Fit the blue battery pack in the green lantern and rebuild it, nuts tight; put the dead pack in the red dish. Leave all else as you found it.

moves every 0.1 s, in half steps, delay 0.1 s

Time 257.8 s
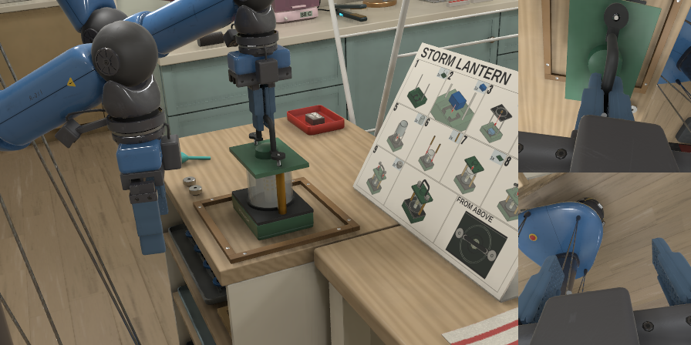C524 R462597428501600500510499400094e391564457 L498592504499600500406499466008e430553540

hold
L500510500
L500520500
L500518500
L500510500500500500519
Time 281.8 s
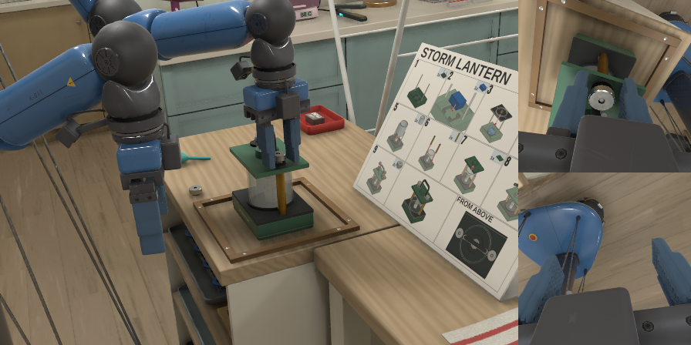C524 R462597428501600500510499400094e390564457 L505601488500600500425500434035e437546530

L503498508500392500480
L501498504500434500500
L500500500500488500500
L498500497500546500500
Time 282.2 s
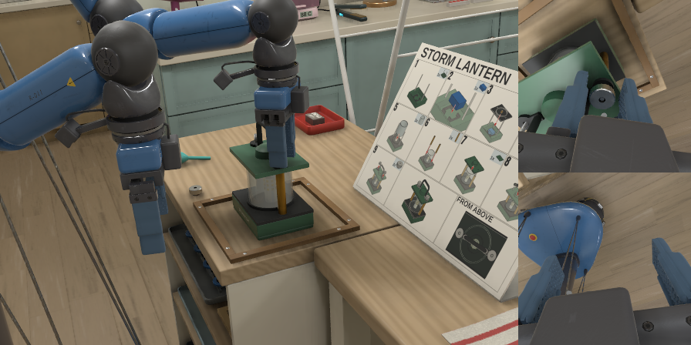C524 R462597428501600500510499400094e391564457 L505601489500600500465500406031e438546531

L495500493500592500500
L494500492500612500500
L493500493500616500500
L492500496500616500500
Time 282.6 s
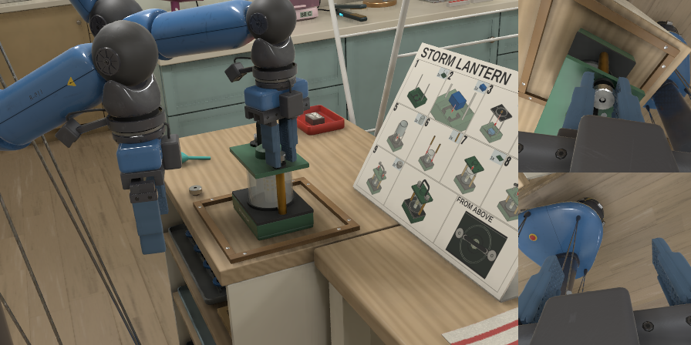C524 R462597429501600499510499400094e391564457 L504601488500600500409500458023e437546530

L491500497500616500500
L490500500500616500500
L490500500500608500512
L493500500500566500500
